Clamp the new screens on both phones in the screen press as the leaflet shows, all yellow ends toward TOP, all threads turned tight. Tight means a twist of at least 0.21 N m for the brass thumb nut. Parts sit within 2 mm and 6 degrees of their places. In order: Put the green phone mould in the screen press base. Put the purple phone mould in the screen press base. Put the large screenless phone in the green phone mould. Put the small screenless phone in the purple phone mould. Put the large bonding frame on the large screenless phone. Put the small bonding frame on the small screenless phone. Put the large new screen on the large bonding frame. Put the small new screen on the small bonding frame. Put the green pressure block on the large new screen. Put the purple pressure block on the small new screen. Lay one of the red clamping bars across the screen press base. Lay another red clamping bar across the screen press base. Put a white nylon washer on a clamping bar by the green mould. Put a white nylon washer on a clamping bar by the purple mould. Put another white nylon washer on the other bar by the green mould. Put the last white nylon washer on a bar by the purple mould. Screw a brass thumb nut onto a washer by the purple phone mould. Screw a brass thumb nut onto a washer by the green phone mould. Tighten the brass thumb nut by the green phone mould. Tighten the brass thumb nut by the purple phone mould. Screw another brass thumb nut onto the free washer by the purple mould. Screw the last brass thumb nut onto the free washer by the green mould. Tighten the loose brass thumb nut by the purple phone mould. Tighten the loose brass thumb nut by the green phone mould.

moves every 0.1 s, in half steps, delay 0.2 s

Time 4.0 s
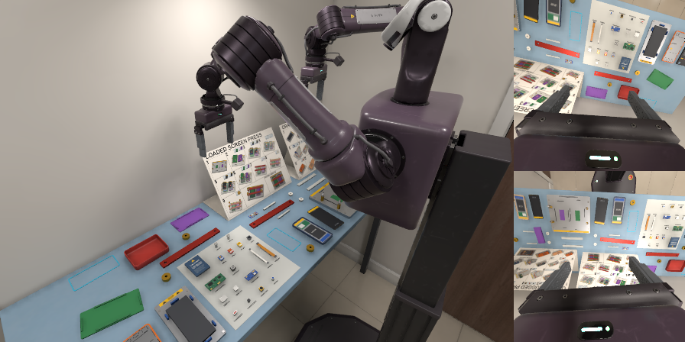C530 R538569492500600500442500419110e615501492 L458588435500600500442500418110e489510365

B530557539
B529554537
B527550534
B524545531
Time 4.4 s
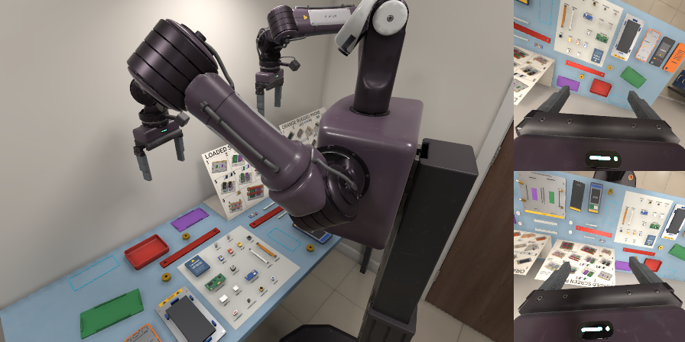C530 R501569471500600500452500412110e577501481 L429588405500600500452500412110e468510339

B522540527
B519534523
B515528519
B512521515
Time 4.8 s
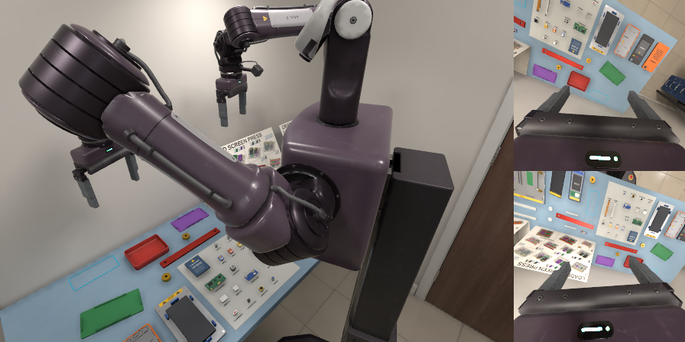C530 R475569453500600500460500408110e551501470 L409588381500600500460500408110e455510319

B508514510
B504507505
hold
hold
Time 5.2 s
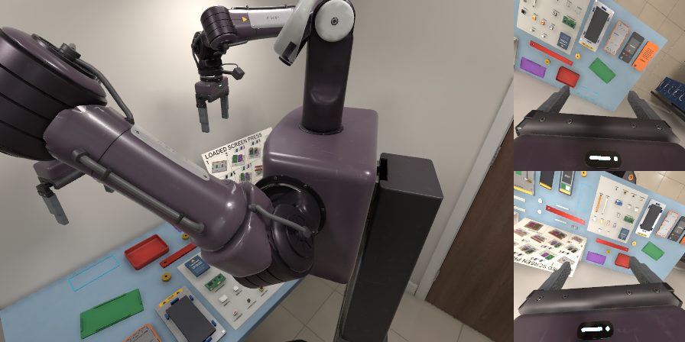C530 R466569446500600500463500407110e542501465 L403588371500600500463500407110e450510312

hold
hold
hold
hold
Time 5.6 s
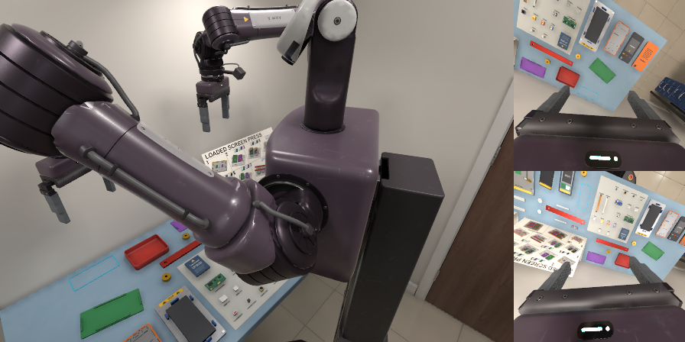C530 R468569447500600500463500407110e542501465 L404587373500600500463500407110e450510312

hold
hold
hold
hold
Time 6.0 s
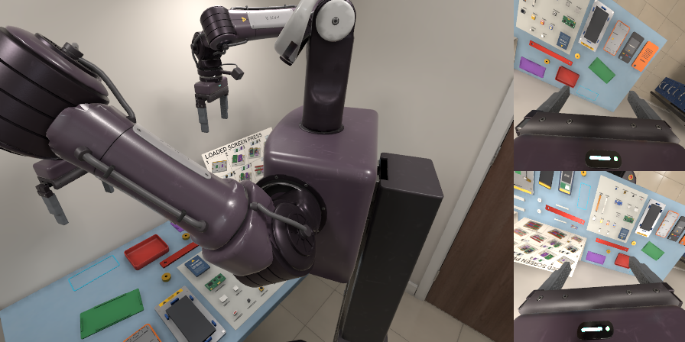C530 R467569446500600500463500407110e541501465 L403588372500600500463500407110e450510312

L502502500500502500500
L498506500500508500500
L494512501500514500500
L492516505502520500500e483516509
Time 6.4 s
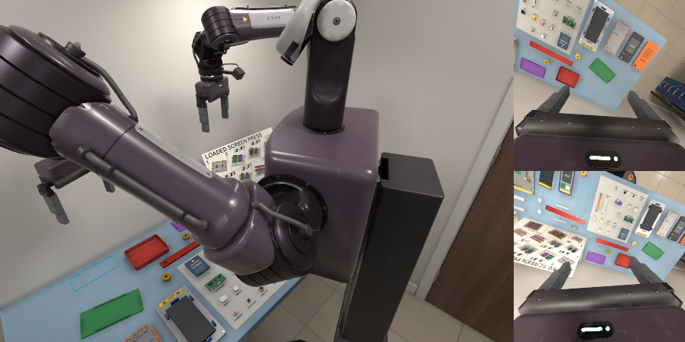C530 R467569447500600500463500407110e541501465 L403588372500600500461500408110e450510312

L489522509502526500500e477524508
L487528509502534502500e477526512
L485534511502540502500e477528512
L483538513502544500500e475532514
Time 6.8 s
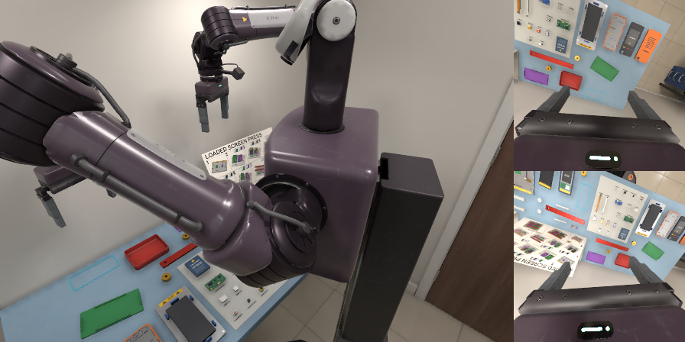C530 R467569447500600500463500407110e541501465 L400594374500600501443501418110e446514313

L481544512504548502500e471538514
L479550512504552502500e471542512
L479556510502556502500e471546514
L479560510502558504500e471550516
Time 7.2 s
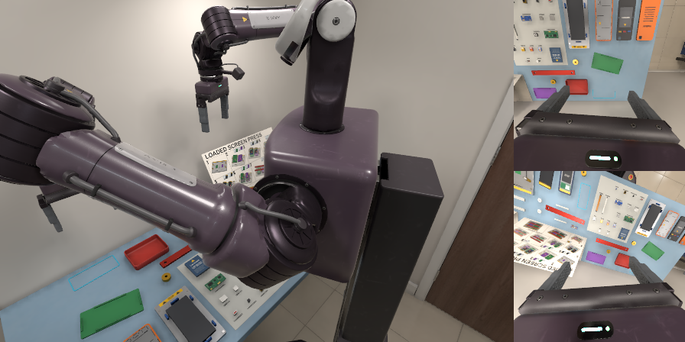C530 R467569447500600500463500407110e542501465 L396604378500600503417502444110e440522315

L481564508502560504500e473552512
L481566506502560502500e475554512
L482568504502560502500e477556512
L484572501502560504500e479558510
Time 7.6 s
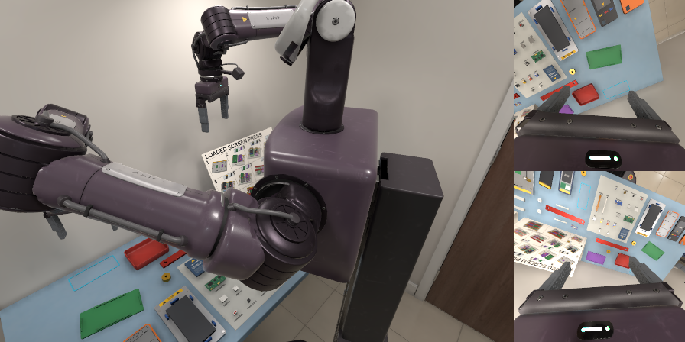C530 R467569447500600500463500407110e542501465 L391618380500600504401500487110e434533317

L488574497502560504500e481560506
L491572493500558504500e483560507
L493572489500556504500e485560509
L495570490498554504500e490558505
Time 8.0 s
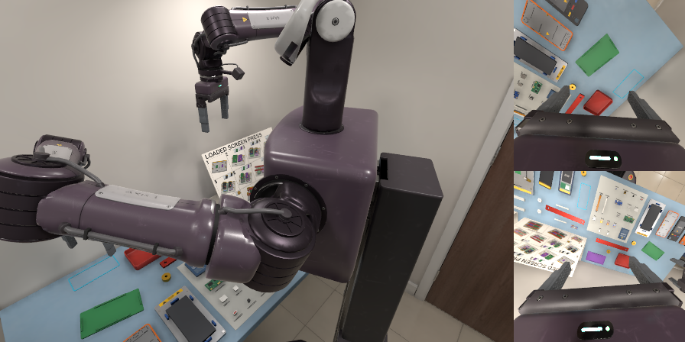C530 R467569447500600500463500407110e542501465 L387635380500600504406498533110e430546318

L497568488498550504500e493552507
L499564484498544502500e496548506
L501558482498540502500e498546504
Re492500495 L503550482498536502500e498540506
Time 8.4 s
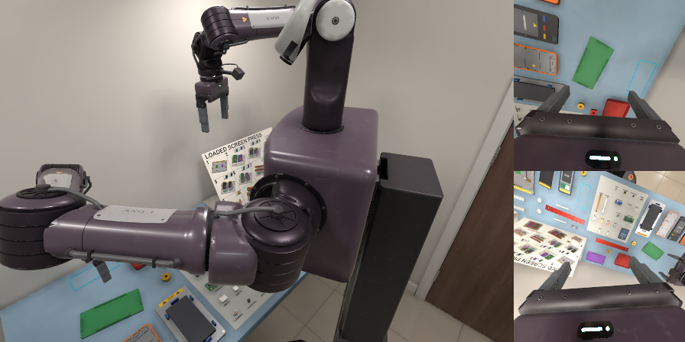C530 R467569447500600500463500407110e542501465 L386651377500600503425498566110e429557318

L503544484498532500500e497536508
L503538484498528500500e499528508
L505532486498522500500e499524508
L505522490498514502500e500520506
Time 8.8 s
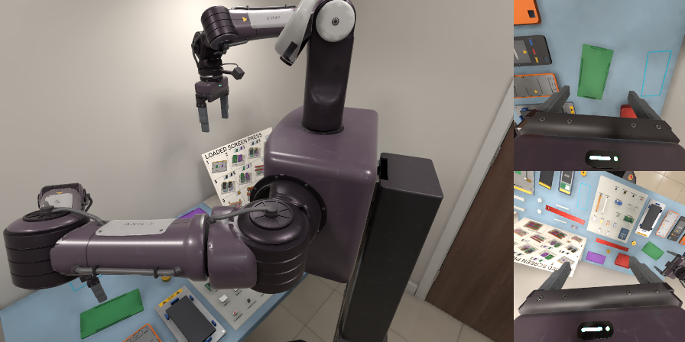C530 R467569446500600500463500407110e542501465 L386661374500600501444499583110e428564318

L504512494498510502500e501514506
L504504496
hold
hold
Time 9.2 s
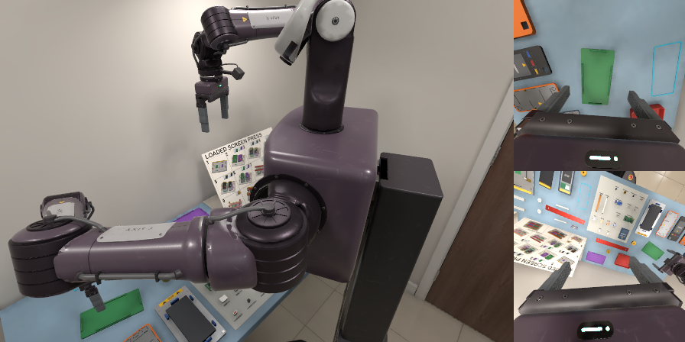C530 R467569447500600500463500407110e542501465 L386665372500600500451500587110e429567318

hold
hold
L504496498
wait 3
R502500500
R503498508500498502500
R504494522500496504500
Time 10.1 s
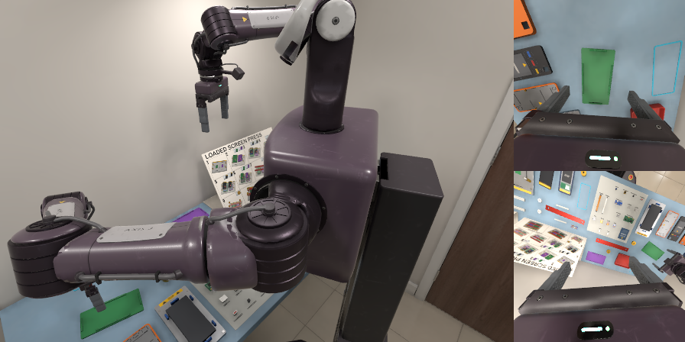C530 R467569447500600500463500407110e542501465 L387664372500600500451500587110e429567318

R505492539497492508500
R508492553497490512500
R512492567499486514500
R518494578499482514500e545520518
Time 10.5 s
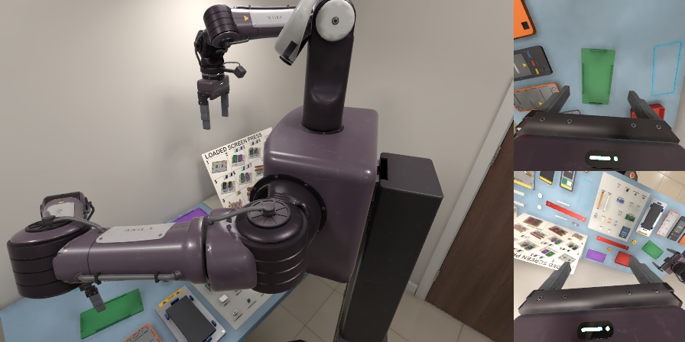C530 R467568453496600498467497405110e547503468 L386665372500600500451500587110e429567318

R523500584499480516500e551526520
R527508589499476518500e554536529
R531520589499472518500e554546533
R533532587500468520500e550554532
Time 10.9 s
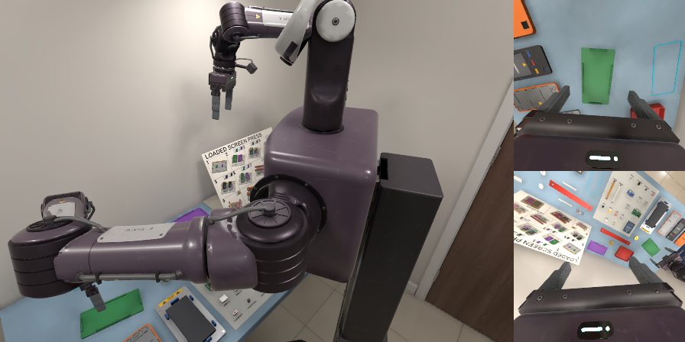C530 R471568471484599495482492402110e560510474 L387664372500600500451500587110e429567318

R534544579500464520500
R531556567501462518500
R524568552503458518500
R515578535504454518500
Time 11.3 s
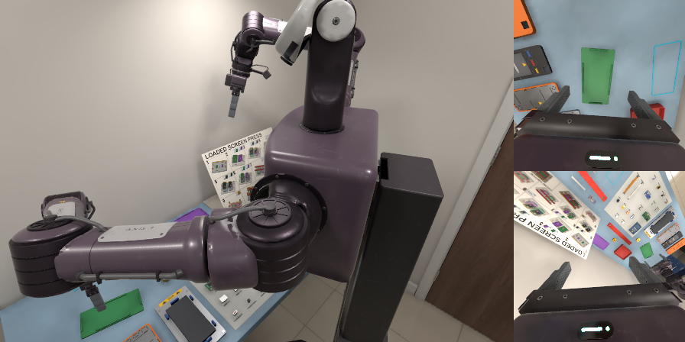C530 R478576490472595488509490401110e571525482 L387664373500600499451500587110e429567318

R508582519504454518500
R500582506505454516500e500574528
R493580493505452516500e492574527
R489578483507454517500e488568521
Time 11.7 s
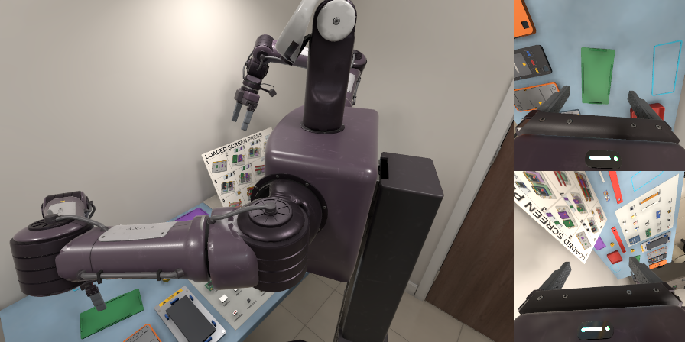C530 R480594497464591478544496410110e575542488 L387664373500600499451500587110e429567318

R486570475507456515500e482558519
R485558469507460513500e477550516
R485550469505466510500e477550516
R486538473505472510500e477544512
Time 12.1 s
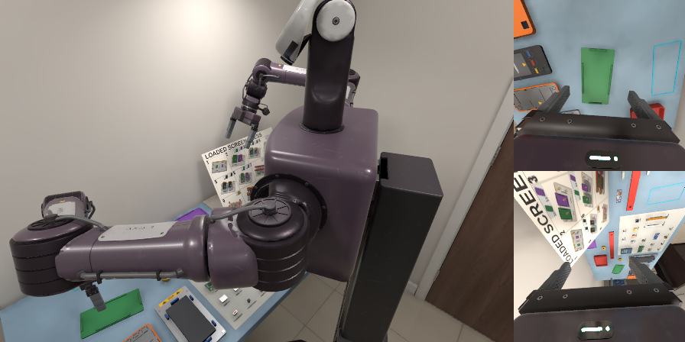C530 R476611494463587468573506431110e573554491 L387664373500600499451500587110e429567318

R492528479503478508500 L502498496
R495516484504486504500
hold
hold
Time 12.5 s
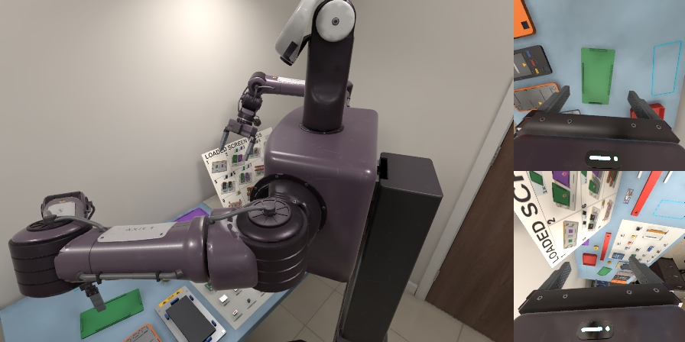C530 R473619489464586464584513448110e570559493 L387664372500600499451500587110e429567317

R502498496
R502498496
hold
hold
hold
